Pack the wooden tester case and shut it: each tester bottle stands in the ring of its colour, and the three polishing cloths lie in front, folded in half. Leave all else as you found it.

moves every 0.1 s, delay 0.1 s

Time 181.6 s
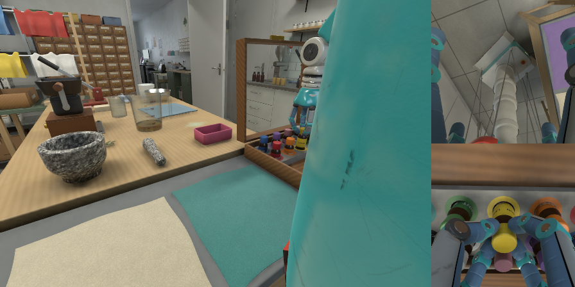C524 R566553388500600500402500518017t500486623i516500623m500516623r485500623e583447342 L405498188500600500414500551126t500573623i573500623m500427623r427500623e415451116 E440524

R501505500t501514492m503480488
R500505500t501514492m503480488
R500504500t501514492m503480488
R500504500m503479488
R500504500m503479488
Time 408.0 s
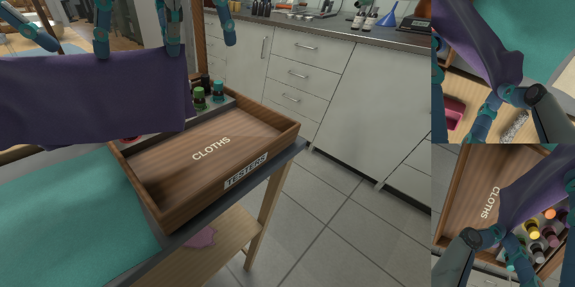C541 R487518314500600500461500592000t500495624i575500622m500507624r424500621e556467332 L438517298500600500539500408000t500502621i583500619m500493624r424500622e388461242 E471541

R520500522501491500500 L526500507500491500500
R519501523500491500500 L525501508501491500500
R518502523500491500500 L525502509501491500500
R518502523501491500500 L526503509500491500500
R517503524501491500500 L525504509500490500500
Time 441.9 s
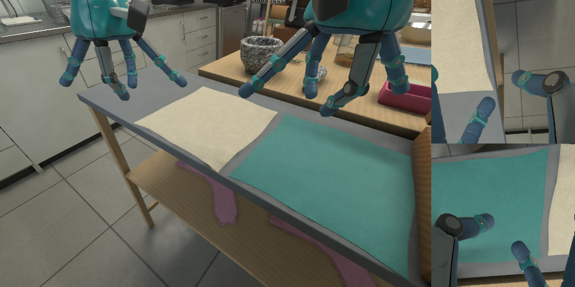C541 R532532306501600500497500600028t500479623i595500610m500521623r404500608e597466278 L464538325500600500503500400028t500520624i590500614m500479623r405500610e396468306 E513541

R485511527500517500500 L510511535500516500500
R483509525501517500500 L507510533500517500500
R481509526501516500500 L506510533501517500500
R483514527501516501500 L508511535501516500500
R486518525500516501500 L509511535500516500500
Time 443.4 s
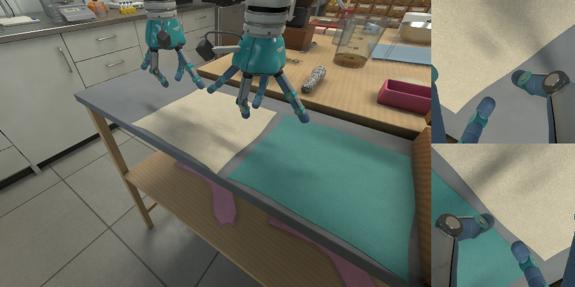C541 R517551331500600500555500584028t500479623i595500610m500521623r404500608e569481283 L473551362500600500445500416028t500520624i590500614m500479623r405500610e423480312 E513541

R500523499 L500523497
R500529499e491515498 L500529497
R500526500 L500526498
R500518499 L500519498
R500510499 L500511498
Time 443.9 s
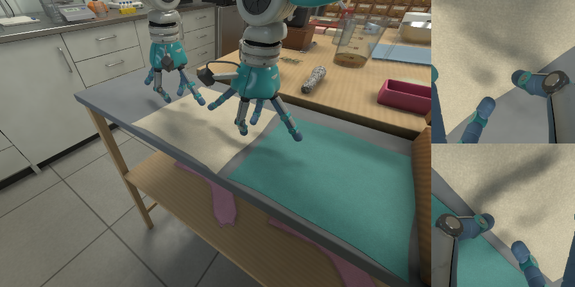C541 R517562331500600500554500584028t500479623i595500610m500521623r404500608e566487282 L473562362500600500445500416028t500520624i590500614m500479623r405500610e425486311 E513541

R500505499 L500505499
R500503499 L500503499
R500502499 L500501499
L500502499
Rm500500501 Lt500501500
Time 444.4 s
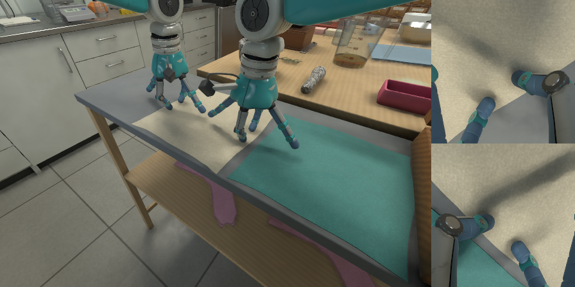C541 R517566331500600500554500584028t500480623i595500610m500521623r404500608e565489281 L473566362500600500446500416027t500520623i590500614m500480623r405500610e426489311 E513541

hold
Lt500501500
hold
Rt500503501i502500498m500497501 Lt500496500i506500494m500504500
Rt500504500m500496500
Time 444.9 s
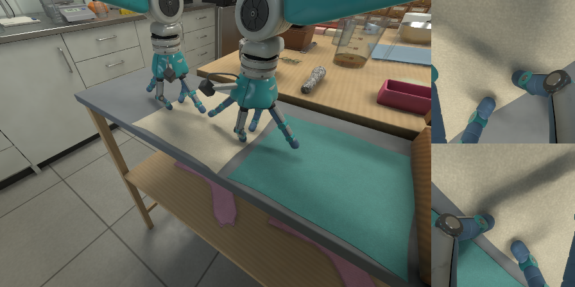C541 R518566331500600500554500584027t500480623i595500610m500520623r404500608e565489281 L473566362500600500445500416028t500521623i590500614m500480623r405500610e426489311 E513541

Rt500505500m500496500 L500501499t500495500m500504500
Rt500505500m500495500 Lt500496500m500504500
Rt500504500 Lt500496500m500504500
Rt500504500m500496500 Lt500496500m500504500
Rt500504500m500496500 Lt500496500m500504500r499500499
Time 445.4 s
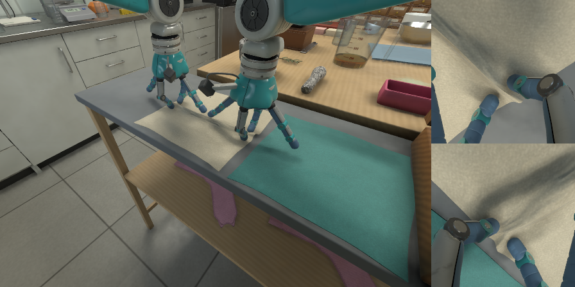C541 R517566331500600500554500584015t500486623i594500610m500514623r404500608e565489281 L473566362500600500445500416015t500514623i592500612m500485623r405500610e427489311 E513541

Rt500504501m500496501 L500501499t500496501m500504501
Rt500504501 Lt500496501m500504501
R501502499t500504501m500496501 Lt500496500m500504500
Rt500505500m500495500 Lt500495500m500505500
Rt500505500m500495500 Lt500495500m500505500
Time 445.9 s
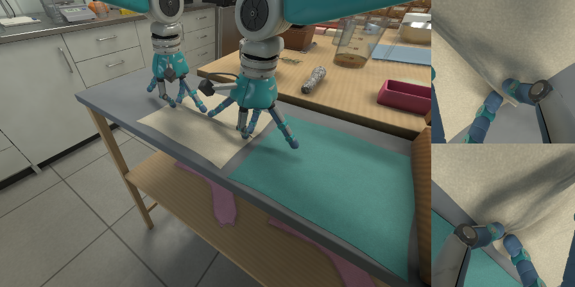C541 R517565331500600500554500584001t500494623i594500610m500508623r404500608e565489281 L473566362500600501445500416002t500507623i592500612m500492623r406500610e427489311 E513541

Rt500500499 Lt500499500m500505500
Rt500510494i501500499m500485491r502500502 Lt500494496m500509495
Rt500520486i498500501m500473479r504500504 Lt500483489i502500499m500523484r501500500
Rt500527480i496500504m500466469r505500504 Lt500474481i499500501m500533472r503500503
Ri495500504r506500505 Lt500473480i496500503m500535469r505500504
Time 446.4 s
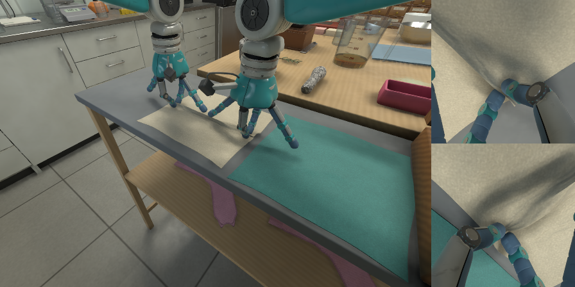C541 R517565331500600500554500584000t500494624i593500611m500507623r405500610e565489281 L473566362500600501445500416000t500507624i592500612m500493623r406500611e427489311 E513541

Ri495500503r505500504 Li494500504r505500504
Ri496500503r505500504 Li494500504r505500503
Ri495500503r505500504 Li494500504r504500503
Ri494500504 Li494500504r504500502
Ri496500502r503500502 Li494500503r505500503
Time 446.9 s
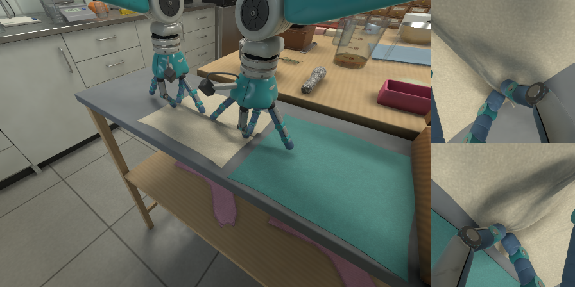C541 R517565331500600500554500584000t500495623i587500616m500507623r412500616e565489281 L473566362500600501445500416000t500506623i586500616m500493623r414500616e427489311 E513541

Ri496500502 Li495500503r503500502
Li496500502r504500502
R501502499i495500502r501500501 Li496500502
R501498499i495500502 L500497499i497500501r502500501
R501493499i495500502 L500492499r503500501
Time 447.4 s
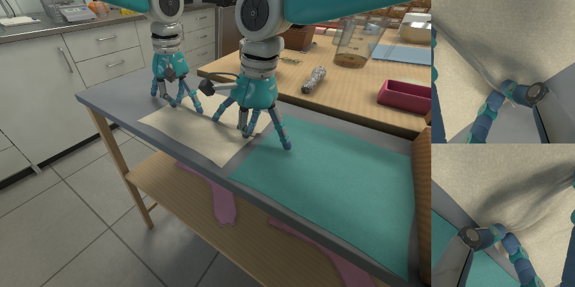C541 R517565331500600500554500584000t500495623i581500619m500507623r415500618e565489281 L473566362500600500445500416000t500506623i579500620m500493623r420500620e427489311 E513541

R501483500i496500502 L500482500i497500501
R500474499r499500499 L500474499i498500501r503500501
R500470498 L499470499r503500501
R500469499 L499469499
R500468500 L500467500
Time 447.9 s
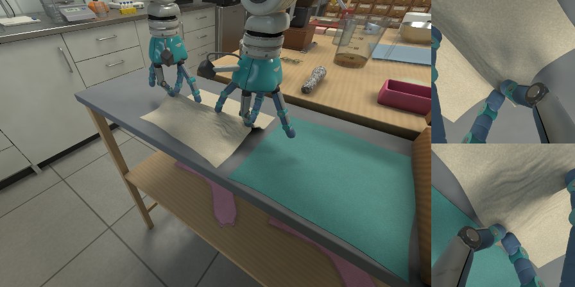C541 R518556331500600500554500584000t500495623i576500622m500507623r418500619e568484282 L473557362500600500445500416000t500506624i575500622m500493623r423500621e424483312 E513541

R500468499e507479501 L501468498
R502468496 L502468497
R504468495 L503468495
R506470492 L505470492
R508472489 L507471489
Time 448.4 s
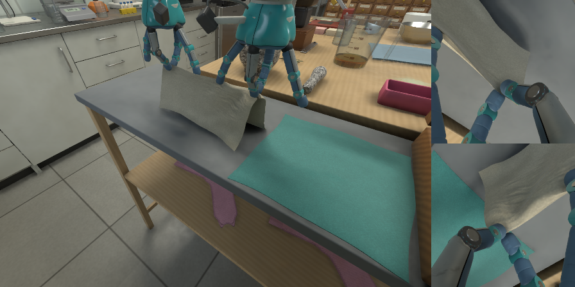C541 R519538330500600500554500584000t500495623i575500622m500507623r419500620e574472283 L474538360500600500445500416000t500506624i575500622m500493623r425500622e420472312 E513541

R511474487499498500500 L509473484499498500500
R514476486498496500500 L511475480499496500500
R516479485498495500500 L511479477498495501500
R518481485498494501500 L512481476498494501500
R520484484498494501500e525489492 L514484474498493501500
